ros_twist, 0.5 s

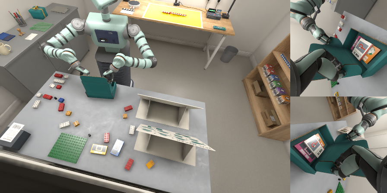R 520 -91 973, 42 -4 -91, 10 99 0, 0, tips 14 22 103, 16 33 100, 4 34 101. L 519 77 973, 42 4 -91, -10 99 0, 0, tips 13 -24 103, 16 -34 101, 4 -35 102. Base. Camera 1157 333 1741, -57 3 -82, -5 100 7

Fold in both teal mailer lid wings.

right_twist: {linear: {x: -0.036, y: 0.000, z: -0.020}, angular: {x: -0.01, y: -0.09, z: 0.05}}
right_gripper: {position: 0.000}
right_thumb: {thumb_x: 0.002, thumb_y: 0.013, thumb_z: -0.006}
right_index: {index_x: -0.003, index_y: -0.009, index_z: -0.004}
right_middle: {middle_x: 0.000, middle_y: -0.002, middle_z: 0.001}
left_twist: {linear: {x: -0.036, y: 0.000, z: -0.018}, angular: {x: 0.01, y: -0.09, z: -0.05}}
left_gripper: {position: 0.000}
left_thumb: {thumb_x: 0.001, thumb_y: -0.012, thumb_z: -0.005}
left_index: {index_x: -0.001, index_y: 0.005, index_z: -0.003}
left_middle: {middle_x: 0.000, middle_y: 0.000, middle_z: 0.000}
cmd_vel: {linear: {x: 0.000, y: 0.000}, angular: {z: 0.000}}
